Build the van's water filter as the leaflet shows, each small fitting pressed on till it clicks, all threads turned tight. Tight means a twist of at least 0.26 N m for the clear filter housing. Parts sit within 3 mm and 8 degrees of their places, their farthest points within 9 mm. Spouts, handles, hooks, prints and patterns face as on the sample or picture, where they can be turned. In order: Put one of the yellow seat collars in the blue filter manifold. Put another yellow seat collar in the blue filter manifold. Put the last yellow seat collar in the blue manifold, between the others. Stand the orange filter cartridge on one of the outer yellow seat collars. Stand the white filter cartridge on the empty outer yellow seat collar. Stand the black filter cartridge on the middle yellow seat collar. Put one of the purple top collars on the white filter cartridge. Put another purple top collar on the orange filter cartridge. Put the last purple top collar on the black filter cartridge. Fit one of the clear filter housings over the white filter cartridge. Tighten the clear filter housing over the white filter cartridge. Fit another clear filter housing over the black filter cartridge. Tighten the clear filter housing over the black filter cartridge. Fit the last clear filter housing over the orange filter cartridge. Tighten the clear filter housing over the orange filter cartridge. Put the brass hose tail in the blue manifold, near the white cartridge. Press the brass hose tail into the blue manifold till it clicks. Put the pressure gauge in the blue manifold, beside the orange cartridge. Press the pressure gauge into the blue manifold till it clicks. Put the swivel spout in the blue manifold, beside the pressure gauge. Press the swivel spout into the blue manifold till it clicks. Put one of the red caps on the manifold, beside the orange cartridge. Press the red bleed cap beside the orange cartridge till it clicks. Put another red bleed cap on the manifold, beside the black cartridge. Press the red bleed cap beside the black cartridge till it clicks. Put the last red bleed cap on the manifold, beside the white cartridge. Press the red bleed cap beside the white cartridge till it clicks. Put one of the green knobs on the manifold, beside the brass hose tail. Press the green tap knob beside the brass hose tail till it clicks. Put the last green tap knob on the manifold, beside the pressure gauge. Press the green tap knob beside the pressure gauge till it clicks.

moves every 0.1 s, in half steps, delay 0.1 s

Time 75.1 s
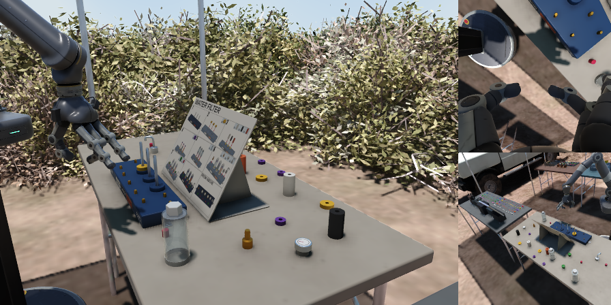C518 R408575476500600500593500464049t500463659i530624657m500535661r470624657e329448489

B567499489
B568499489
B568499490
B565499490
B562499491
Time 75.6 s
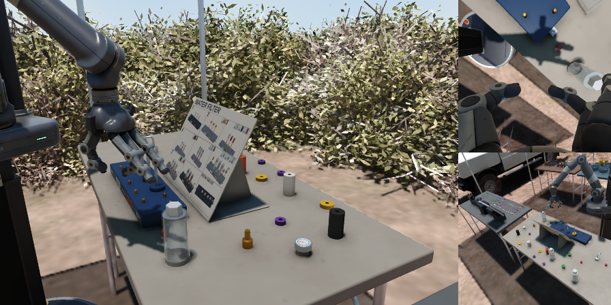C518 R438575453500600500592500461049t500463659i530624657m500535661r470624657e359448469

B558499492
B552499493
B545499494
B538499496
B530499498
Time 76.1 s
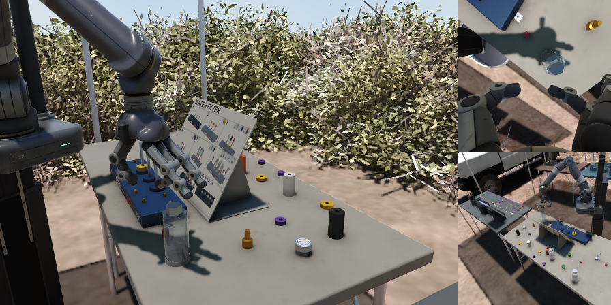C518 R459575435500600500591500458049t500463659i530624657m500535661r470624657e381448453

B521499499
B511499500
hold
hold
hold
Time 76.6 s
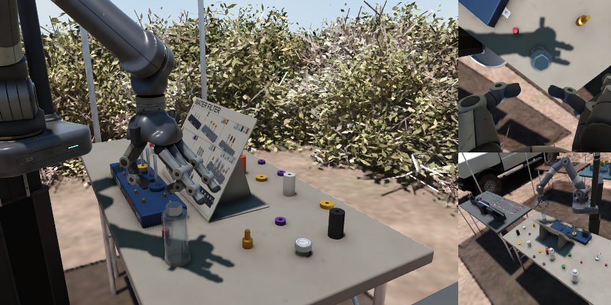C518 R464575431500600500591500458049t500463659i530624657m500535661r470624657e385448449

hold
hold
hold
R506494506500502500500 B500500500
R517488511500504500500
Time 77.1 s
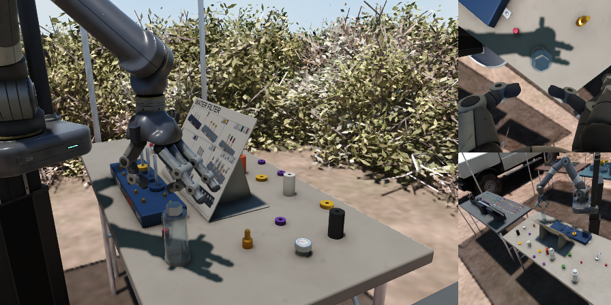C518 R464574432500600500591500457049t500463659i530624657m500535661r470624657e386448450

R529480519500508500500
R540472528500512500500
R552466535500514500500
R560462540500516500500
R561460541500516500500
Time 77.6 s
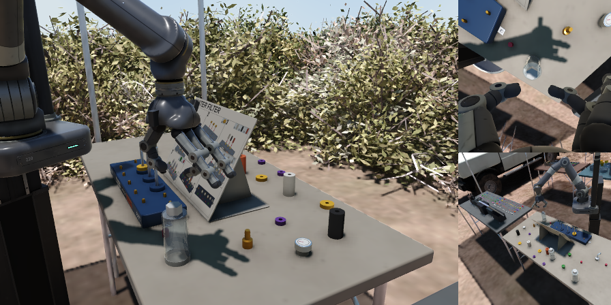C518 R476566440500600500585500447049t500463659i530624657m500535661r470624657e391449453

R561460541500516500500
R561460541500518500500
R561460541500518500500
R561460541500516500500
R561460541502516499500
